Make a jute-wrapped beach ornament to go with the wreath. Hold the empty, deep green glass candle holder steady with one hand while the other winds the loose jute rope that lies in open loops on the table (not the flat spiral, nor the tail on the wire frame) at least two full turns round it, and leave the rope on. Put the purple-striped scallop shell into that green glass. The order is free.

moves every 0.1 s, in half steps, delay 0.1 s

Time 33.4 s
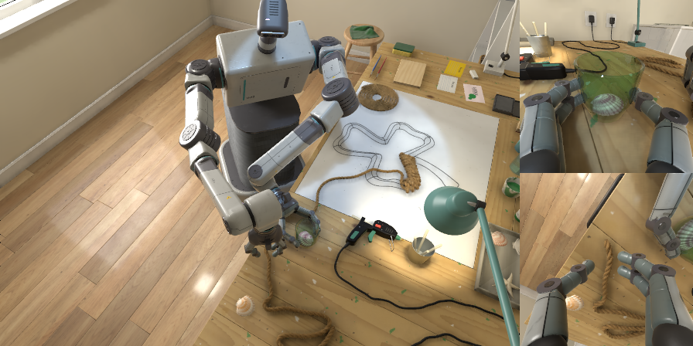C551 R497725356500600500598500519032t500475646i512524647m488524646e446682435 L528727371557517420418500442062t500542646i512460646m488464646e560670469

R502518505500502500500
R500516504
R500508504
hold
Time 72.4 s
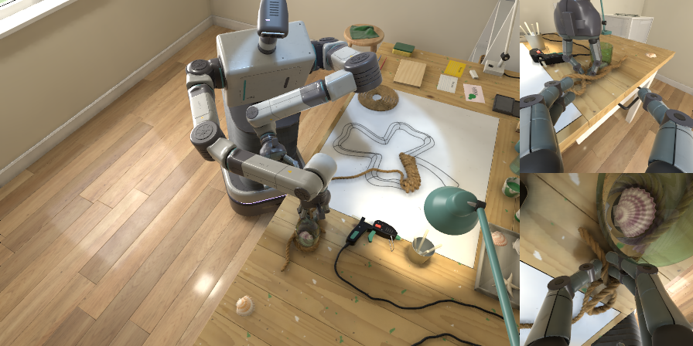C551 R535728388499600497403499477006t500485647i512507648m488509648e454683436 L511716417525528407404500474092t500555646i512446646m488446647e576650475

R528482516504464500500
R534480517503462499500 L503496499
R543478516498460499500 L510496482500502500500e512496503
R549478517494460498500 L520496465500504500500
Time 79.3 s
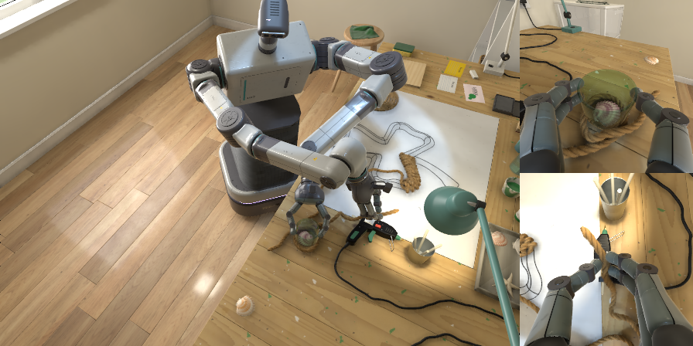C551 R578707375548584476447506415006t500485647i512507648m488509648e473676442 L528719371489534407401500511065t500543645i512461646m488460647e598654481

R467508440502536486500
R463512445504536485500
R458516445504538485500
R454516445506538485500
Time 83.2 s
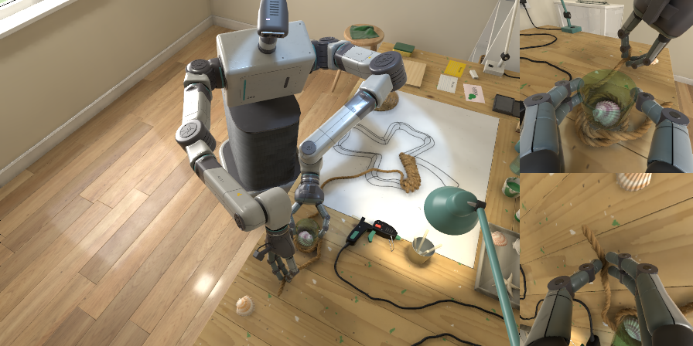C551 R508722340512592463438536570006t500485647i512507648m488509648e441680435 L528719371489534407401500511065t500543645i512461646m488460647e598654481

R460498528523530488500
R466498529523528488500
R465498531523528488500
R467498531523528488500
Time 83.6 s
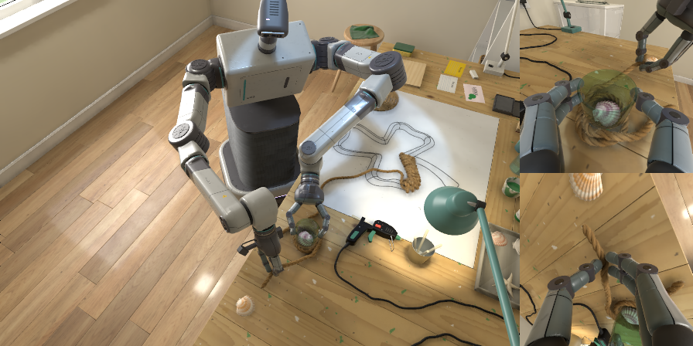C551 R500722345514596476457528586005t500485647i512507648m488509648e436681435 L528719371489534407401500512065t500543645i512461646m488460647e598654481

R468496534523528488500
R473498532520526489500
R480498526514520493500
R486498518511512496500
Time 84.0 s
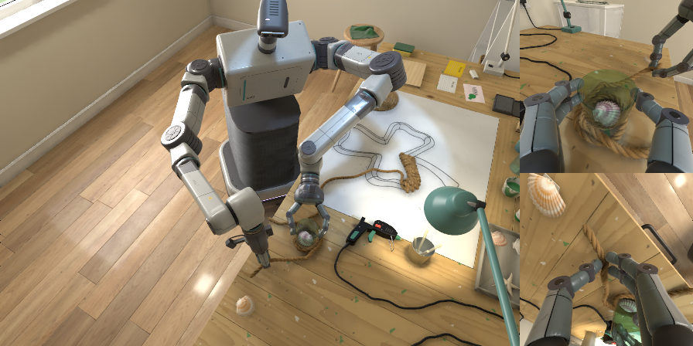C551 R494723351518597486476519595005t500485647i512507648m488509648e429683435 L528719371489534407401500512065t500543645i512461646m488460647e598654481

R493496510505506498500
R498496506
hold
hold
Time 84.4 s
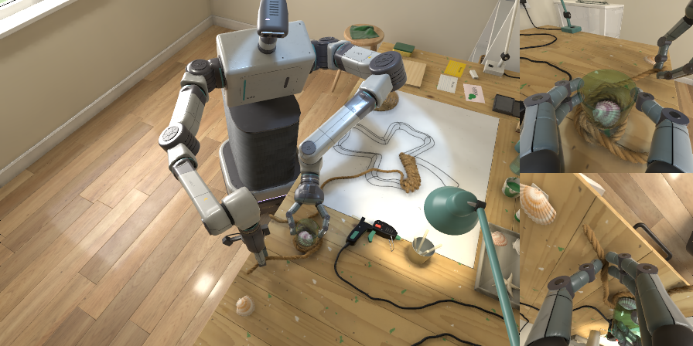C551 R493723352518598487478516596005t500485647i512507648m488509648e428683435 L528719371489534407401500511066t500543646i512460647m488460647e598654481

Lt500487499i500510499m500510499
Lt500496500i500504500m500503500
L501496503t500501500i500499500m500499500
Lt500501500i500499500m500499500
Lt500501500i500498500m500498500
Lt500502500i500498500m500498500
Lt500505500i500493500m500494500
Lt500508500i500492500m500492500
Lt500504500m500494500
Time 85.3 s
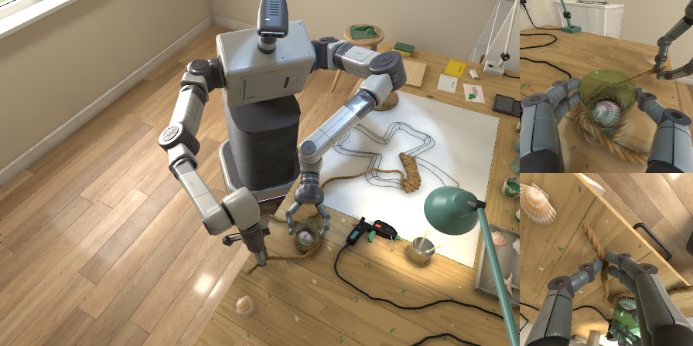C551 R493723352518598487478516596005t500485647i512507648m488509648e428683435 L528719371489534407401500511079t500550646i512454647m488453647e598654481

hold
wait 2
L501496503503502499500
L501496503514506497500e486474503
L503494503527512494500
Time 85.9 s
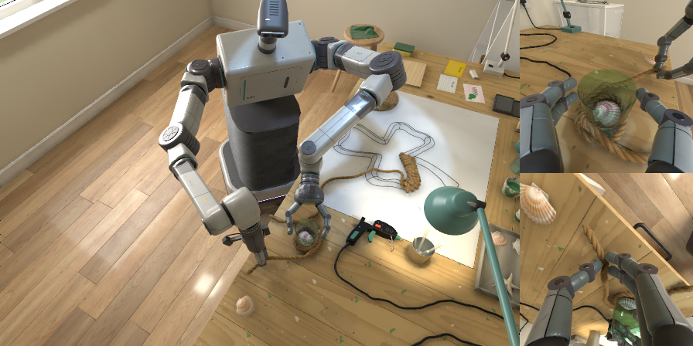C551 R493723352518598487478516596005t500485647i512507648m488509648e428683435 L528719371488536407401500512083t500551646i512451647m488451647e597652482

L501490503534514493500
L502490501533516495500e479470504
L500490500528518495500e507508499
L503494499523524497500e532540496
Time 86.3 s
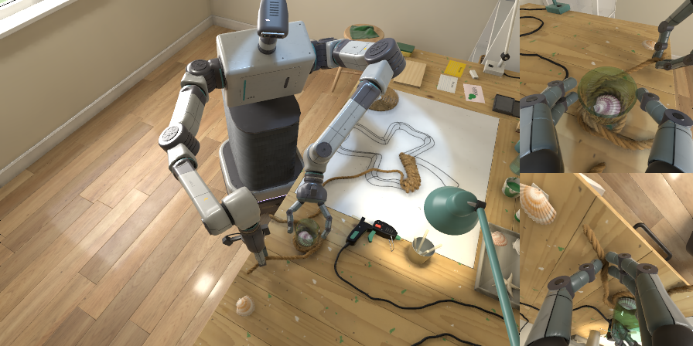C551 R493722352518598487478517596005t500485647i512507648m488509648e428683435 L528719371482555418402501522084t500551646i512451647m488450647e594644484

L502496501514532497500
L504498502508536497500
L503498503503540497500
L503496503503540499500
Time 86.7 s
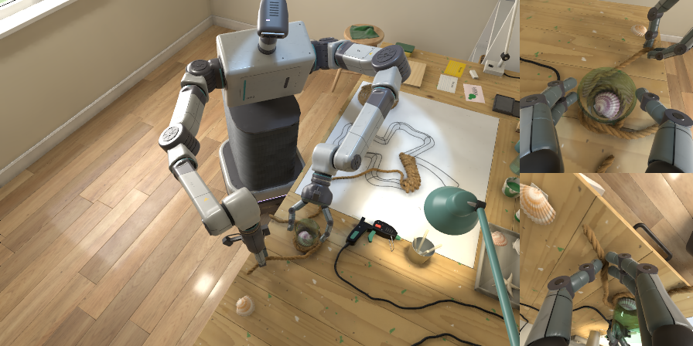C551 R493723352518598487478516596005t500485647i512507648m488509648e428683435 L528719370468563430409501542084t500551646i512451647m488450647e604657484

L503498503503540499500
L504498502501538498500
L504498502501540498500
L502496501502540496500
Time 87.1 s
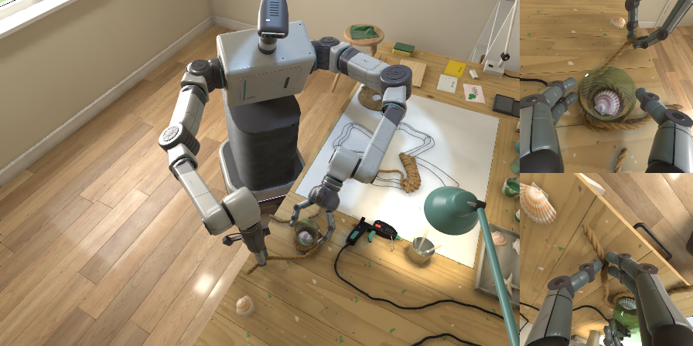C551 R493723352518598487478516596005t500485647i512507648m488509648e428683435 L528719371451565442424501565084t500551646i512451647m488450647e609674483

L500496500503540497500
L497496501503538499500
L500498500501538498500
L502496501501536498500
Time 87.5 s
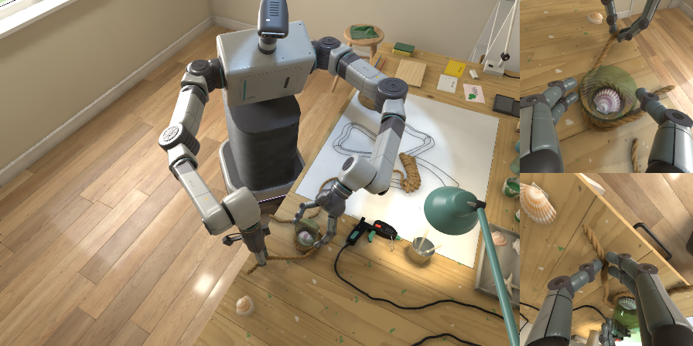C551 R494723352518598487478516596005t500485647i512507648m488509648e428683435 L528719371438567459444500583084t500551646i512451647m488450647e604682480

L501496503501526498500
hold
hold
L501494503
